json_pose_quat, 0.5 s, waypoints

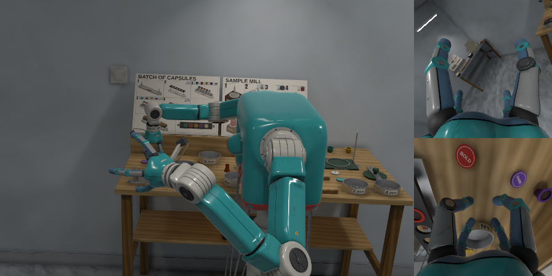R 467 -490 72, 1 -11 -99, -66 -75 7, 48, tips 0 -31 123, 31 0 123, 0 31 123, -31 0 123. L 417 376 385, 72 -69 -7, -69 -72 2, 126, tips 0 73 123, 73 0 123, 0 -73 123, -73 0 123. Base. Camera 257 1508 844, -1 -95 -32, -100 0 4
{"right": {"position": [0.467, -0.490, 0.072], "rotation": [0.048, 0.935, -0.351, 0.025], "gripper": 0.048, "thumb": [0.000, -0.031, 0.123], "index": [0.031, 0.000, 0.123], "middle": [0.000, 0.031, 0.123], "ring": [-0.031, 0.000, 0.123]}, "left": {"position": [0.417, 0.376, 0.385], "rotation": [0.262, 0.683, -0.266, 0.628], "gripper": 0.126, "thumb": [0.000, 0.073, 0.123], "index": [0.073, 0.000, 0.123], "middle": [0.000, -0.073, 0.123], "ring": [-0.073, 0.000, 0.123]}, "base": [0.000, 0.000, 0.000]}

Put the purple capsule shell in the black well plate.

{"right": {"position": [0.489, -0.644, 0.051], "rotation": [0.117, 0.940, -0.314, 0.063], "thumb": [0.000, -0.031, 0.124]}}
